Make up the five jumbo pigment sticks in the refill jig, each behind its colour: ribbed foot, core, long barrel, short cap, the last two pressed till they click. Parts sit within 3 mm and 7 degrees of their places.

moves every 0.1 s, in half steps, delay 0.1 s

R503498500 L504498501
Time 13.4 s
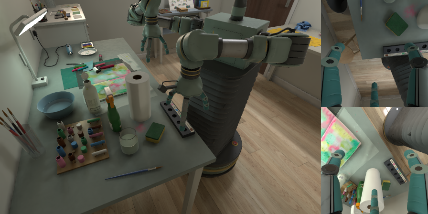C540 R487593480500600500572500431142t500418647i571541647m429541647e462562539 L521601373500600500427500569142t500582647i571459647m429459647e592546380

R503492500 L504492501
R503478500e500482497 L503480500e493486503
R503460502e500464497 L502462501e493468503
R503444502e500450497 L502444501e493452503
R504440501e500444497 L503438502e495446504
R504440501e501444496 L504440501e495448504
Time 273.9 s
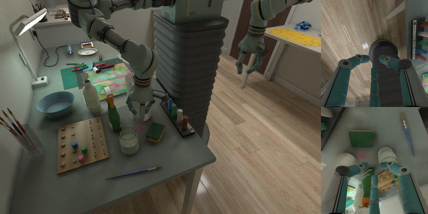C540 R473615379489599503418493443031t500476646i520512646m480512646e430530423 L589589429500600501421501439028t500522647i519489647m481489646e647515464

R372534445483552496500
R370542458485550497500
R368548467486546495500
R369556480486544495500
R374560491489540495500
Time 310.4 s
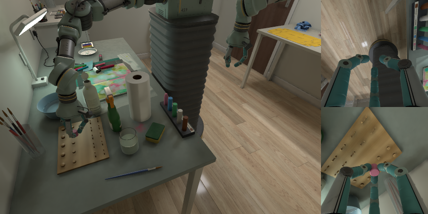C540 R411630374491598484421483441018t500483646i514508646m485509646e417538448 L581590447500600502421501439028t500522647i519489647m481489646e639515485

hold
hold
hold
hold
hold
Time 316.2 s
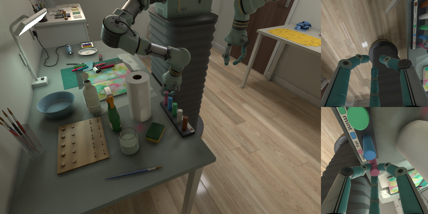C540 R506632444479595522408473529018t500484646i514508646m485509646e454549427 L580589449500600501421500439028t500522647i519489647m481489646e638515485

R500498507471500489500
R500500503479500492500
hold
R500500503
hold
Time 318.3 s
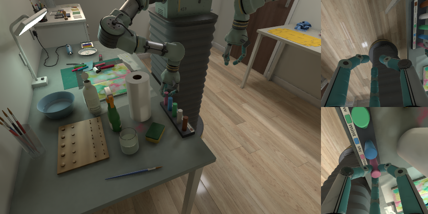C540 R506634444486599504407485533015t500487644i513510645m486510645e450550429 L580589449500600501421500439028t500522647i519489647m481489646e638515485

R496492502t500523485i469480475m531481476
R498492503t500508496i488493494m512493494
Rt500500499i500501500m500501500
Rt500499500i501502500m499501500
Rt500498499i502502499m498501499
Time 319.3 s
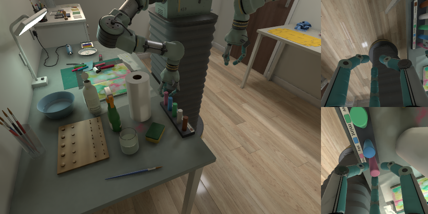C540 R506633444486599504407485533037t500474646i522514646m477514646e450550429 L580589449500600501421501439028t500522647i519489647m481489646e638515485

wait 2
R500478503
R499456502
R490430497498500496500
R477416494497500490500t500499501
R463404486496500485500
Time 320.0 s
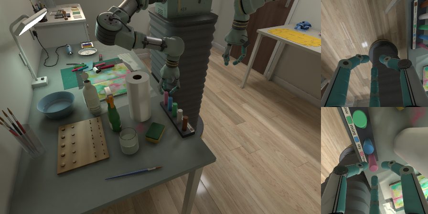C540 R505625444487599503406487533037t500474646i523513646m477513646e445543430 L580589449500600501421500439028t500522647i519489647m481489646e638515485

R457402481496500482500
R458408483494500484500
R465420487497500488500
R475440494e457460526
R484460498 L503498502
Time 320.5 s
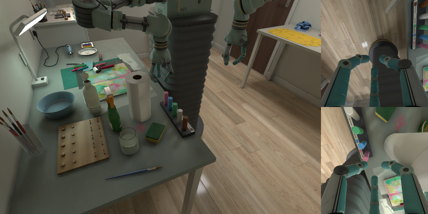C540 R496606440499600500406499533038t500473647i523513646m477513646e428533437 L580589449500600501421501439028t500522647i519489647m481489646e638515485

R493480503500500500500
hold
Ri500500501
hold
hold
Ri500501500
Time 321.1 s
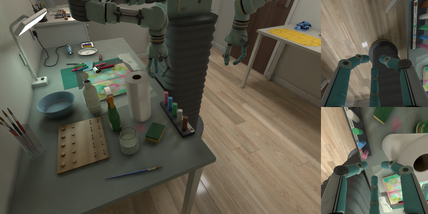C540 R494601439500600500405500533038t500473647i523513647m477513646e425529440 L580589449500600501421501439028t500522647i519489647m481489646e638515485

hold
R500498503
Ri501501500
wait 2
R508496506
R519494508
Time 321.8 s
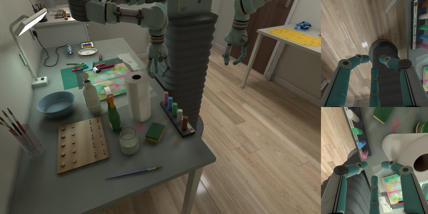C540 R494601439500600500406500533038t500473647i523513647m477513646e425529440 L580589449500600501421501439028t500522647i519489647m481489646e638515485

R533484512
R546474515
R547466514
R540468514
R523476509
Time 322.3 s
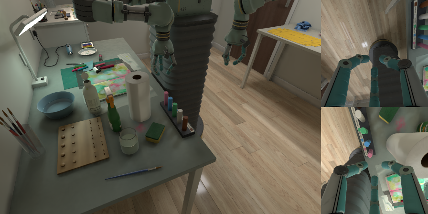C540 R501597442500600500405500533038t500473647i524514647m477513646e432528435 L580589449500600501421501439028t500522647i519489647m481489646e638515485

hold
R500496503
hold
hold
hold
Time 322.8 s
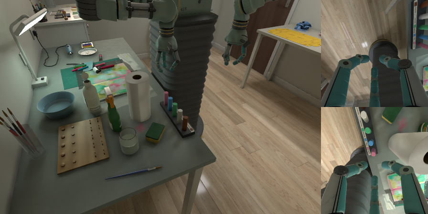C540 R504594442500600500405500533038t500473647i524514647m477513646e435527433 L580589449500600501421501439028t500522647i519489647m481489646e638515485

hold
hold
hold
hold
hold
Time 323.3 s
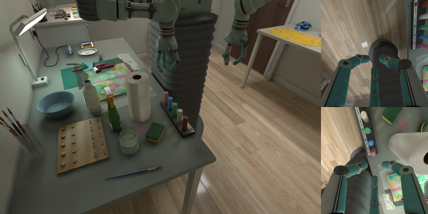C540 R504595442500600500405500533038t500473647i524514647m477513646e435527433 L580589449500600501421501439028t500522647i519489647m481489646e638515485

hold
hold
hold
hold
hold
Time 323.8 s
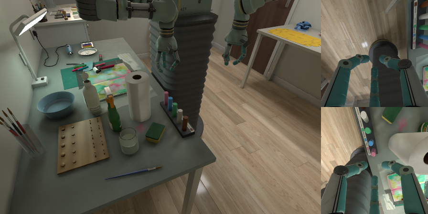C540 R504595442500600500405500533038t500473647i524514647m477513646e435527433 L580589449500600501421501439028t500522647i519489647m481489646e638515485

done
